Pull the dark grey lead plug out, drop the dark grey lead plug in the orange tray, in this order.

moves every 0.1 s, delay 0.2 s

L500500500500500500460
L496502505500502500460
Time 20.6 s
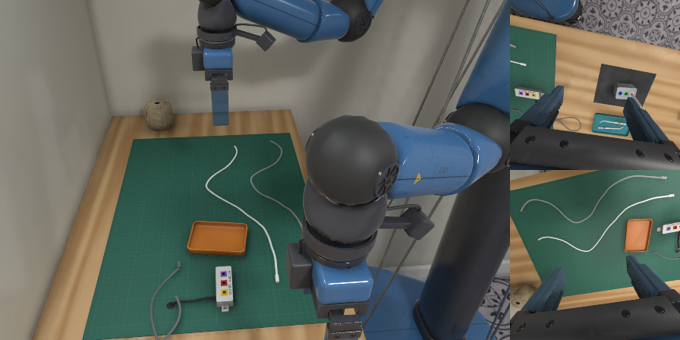C536 R483605440500600500509500400094e548571479 L520614326500600500509500400094e576581377

L490504512500505500460
L481508523500512500500
L472513533500519500460
L466515538500524500460
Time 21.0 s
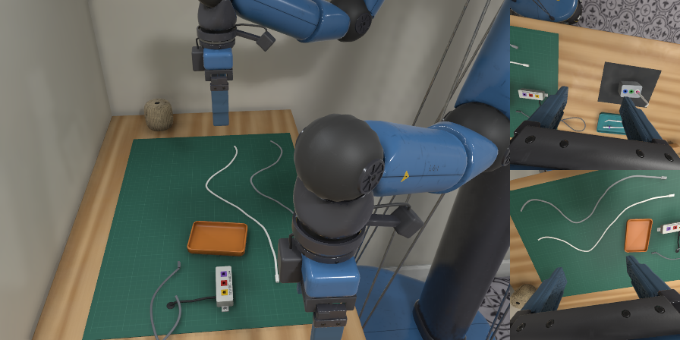C536 R483605440500600500509500400094e548571479 L517615330500600500503500400074e576581378

L465516540500526500467
L464517541500528500500
L464517541500529501500
L464518540501528501500
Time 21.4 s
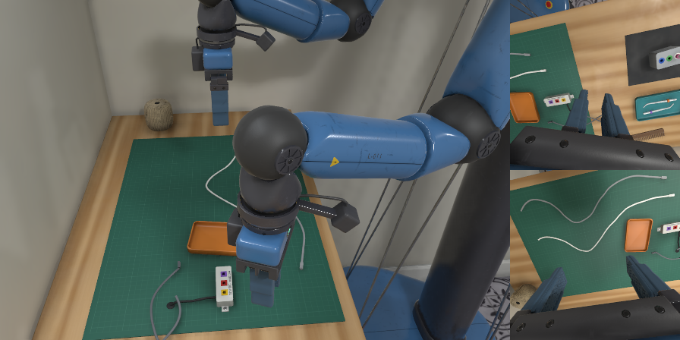C536 R483605440500600500509500400094e548571479 L502622347501600499467500406019e572581383

L465519540501528500500
L465519540500529501500
L465520540500529501500
L465522540500528501500
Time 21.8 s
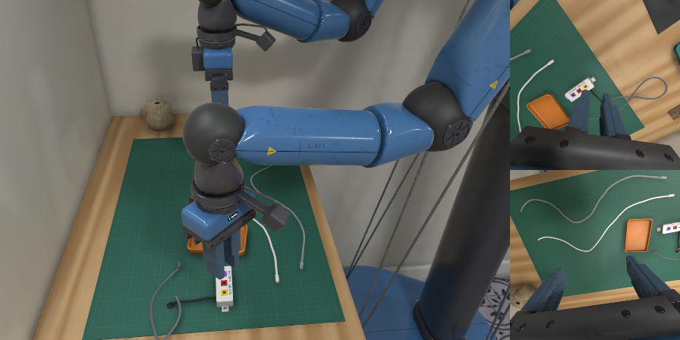C536 R483605440500600500509500400094e548571479 L487631365501600500430500429020e564578387

L466524538500528501500
L470525534501527500500
L475525527501525500500
L483521518500520501500
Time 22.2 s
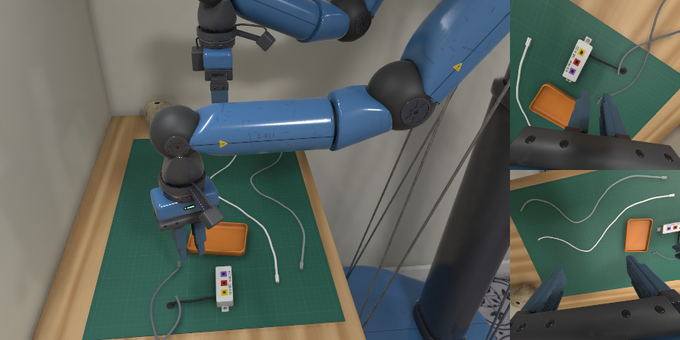C536 R483605440500600500509500400094e548571479 L472641382501600500406500465020e552572392

L491517510500513501500
R501499500 L496510503500507501500
hold
L500500500
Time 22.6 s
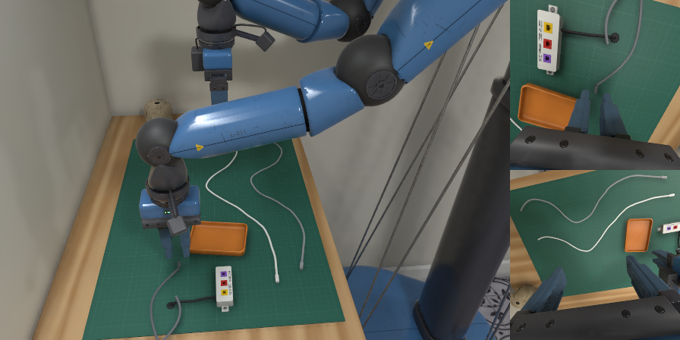C536 R483605440500600500509500400094e548571479 L466650389501600500401501490020e541564394

hold
hold
L501503500
L501507500
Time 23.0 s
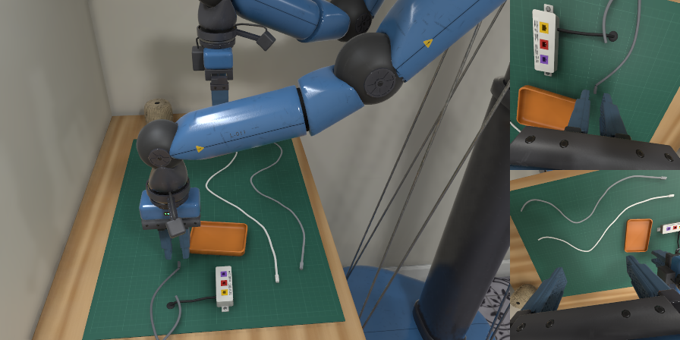C536 R484605440500600500509500400094e548571479 L465651389500600500400500491020e540563394

L501510500
L500510500
L500509500
L500507500
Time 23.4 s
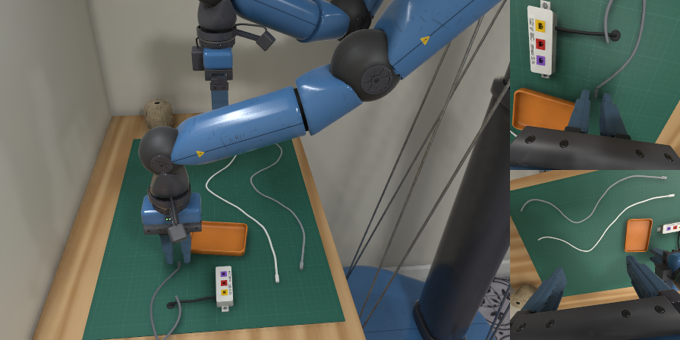C536 R483605440500600500509500400094e548571479 L466654389500600500400500491020e539562394

L501504500
hold
L501500500
L500499500500500500480
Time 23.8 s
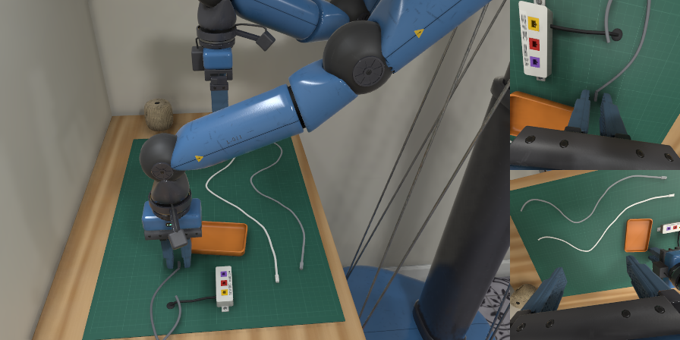C536 R483605440500600500509500400094e548571479 L466657389500600500400500491020e536559394

L500500500
hold
hold
hold
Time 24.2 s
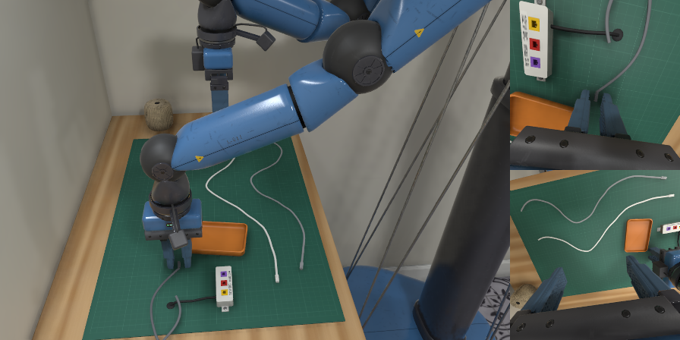C536 R483605440500600500509500400094e548571479 L466657389500600500400500491020e535559394

hold
hold
hold
L501494501500504500500
L503488503500508500500
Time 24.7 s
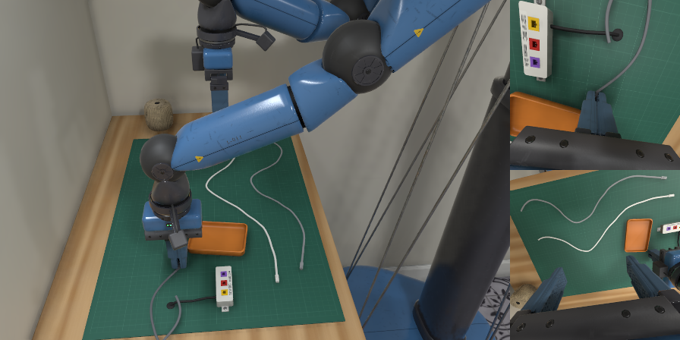C536 R483605440500600500509500400094e548571479 L466657389500600500400500491004e535559394

L509483509500512500500
L515479515500515500500
L524482523500517500500
L529488529500518500500
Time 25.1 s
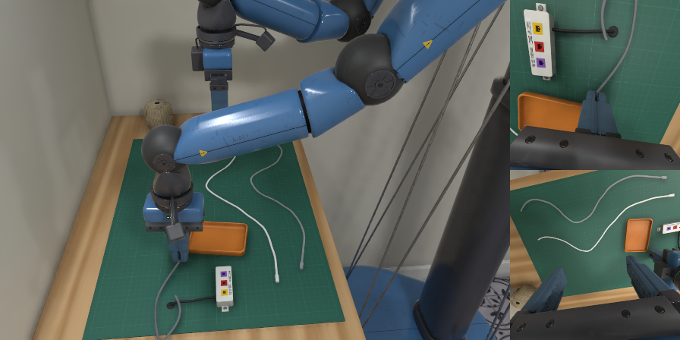C536 R483605440500600500509500400094e548571479 L467652391500600500400500502004e542566395

L529495529500518499500
L525500524501517499500
L517505517501513500500
L510508510500509500500
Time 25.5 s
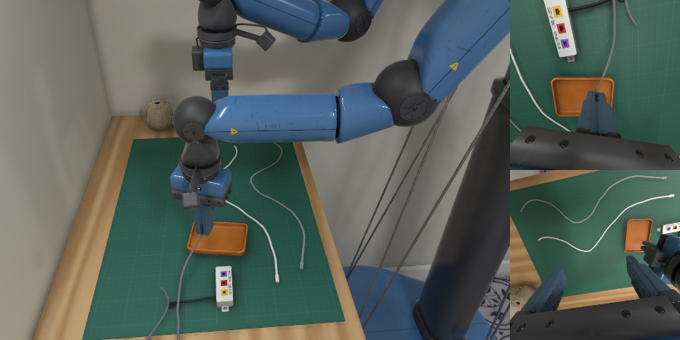C536 R484605440500600500509500400094e548571479 L478647402500600499404500528004e558576400

L504505504500505500500
L501501501500502500500
hold
hold
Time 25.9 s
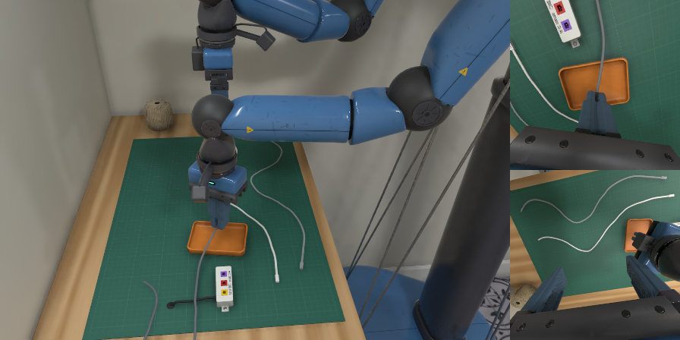C536 R483605440500600500509500400094e548571479 L484649407500600500409500542004e563578401

L500501500
L500508500
L500514500
L500514500
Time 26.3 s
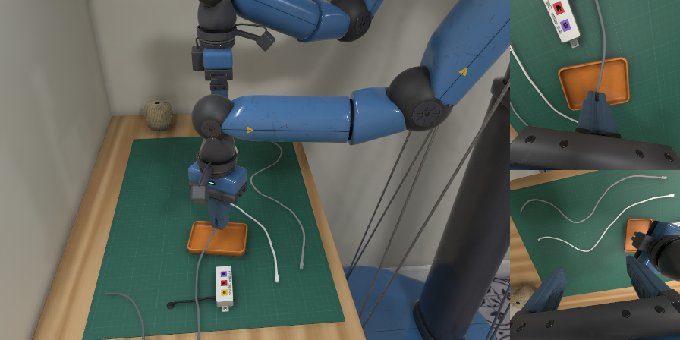C536 R483605440500600500509500400094e548571479 L484649407500600500409500542004e563578401

L500511500500500500516
L500506500
hold
hold
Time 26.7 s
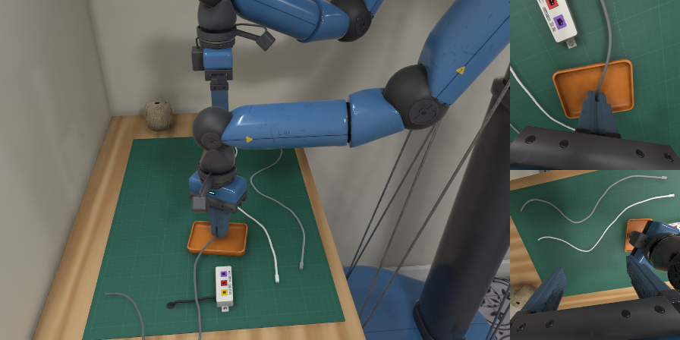C536 R483605440500600500509500400094e548571479 L484655407500600500409500542004e561578401

hold
hold
hold
L500493500
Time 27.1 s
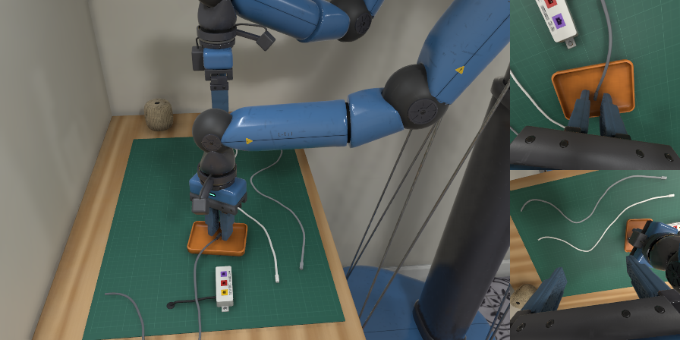C536 R483605440500600500509500400094e548571479 L484655407500600500409500542020e561578401

L501484499500500500530
L502472497
L502462492
L504455483
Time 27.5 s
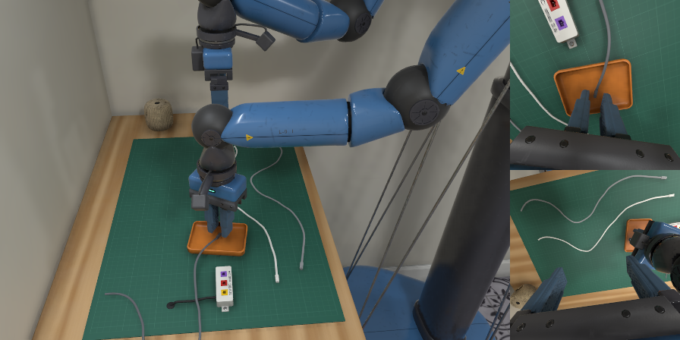C536 R483605440500600500509500400094e548571479 L484652407500600500409500542020e562578401

L506454474
L507462468
L508474466
L507485472
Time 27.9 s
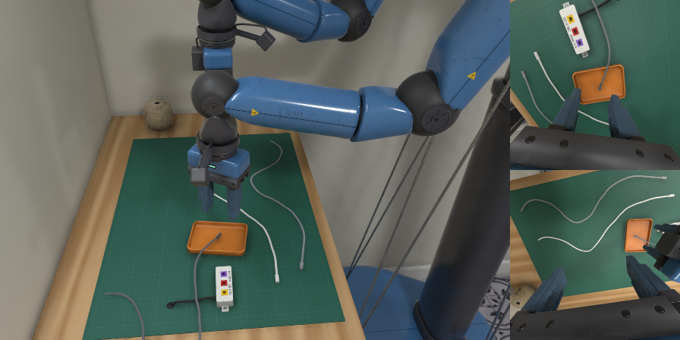C536 R483605440500600500509500400094e548571479 L485634400499600500409499542050e565580399

L504492481
L502496491
hold
hold
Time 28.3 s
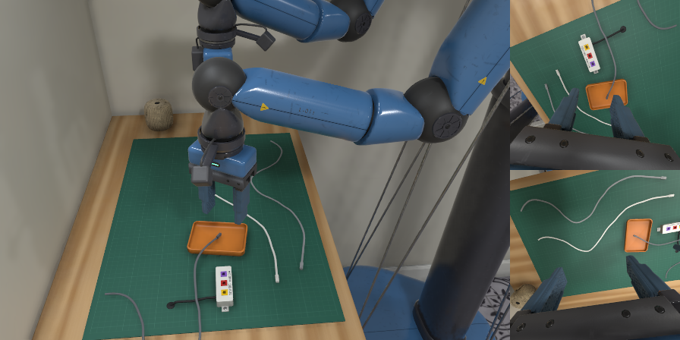C536 R483605440500600500509500400094e548571479 L488626388500600500409500542050e567580395

hold
hold
hold
hold
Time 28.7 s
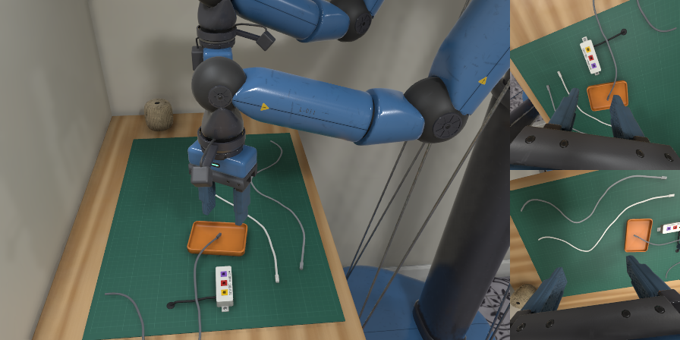C536 R483605440500600500509500400094e548571479 L488625387500600500409500542050e566580395

hold
hold
hold
hold
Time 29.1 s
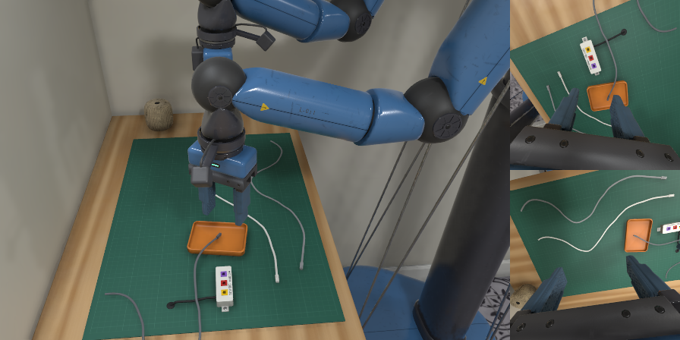C536 R483605440500600500509500400094e548571479 L488625387500600500409500542050e566580395

hold
hold
hold
hold
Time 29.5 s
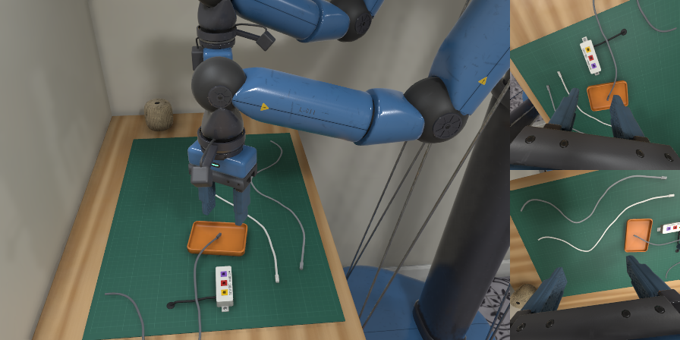C536 R483605440500600500509500400094e548571479 L488625387500600500409500542050e566580395

done
